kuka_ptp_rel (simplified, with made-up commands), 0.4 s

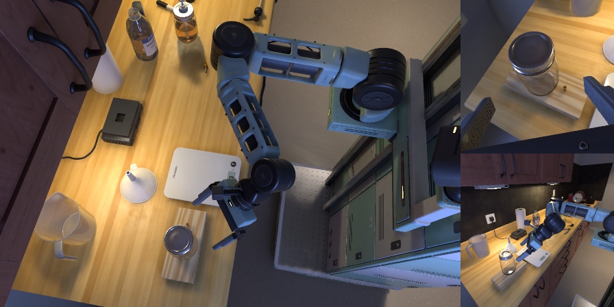R joints 5 83 93 126 51 -86 87, 591 290 188, 59 43 -68, 59 -81 0, 110. Torso joints 786. Camera 511 438 1025, 6 -37 -93, -99 -17 0

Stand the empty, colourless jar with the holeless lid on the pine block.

PTP_REL {A1 0.18, A2 -0.28, A3 1.22, A4 1.36, A5 0.93, A6 -1.36, A7 0.47}
SET_torso({t1 -0.9})
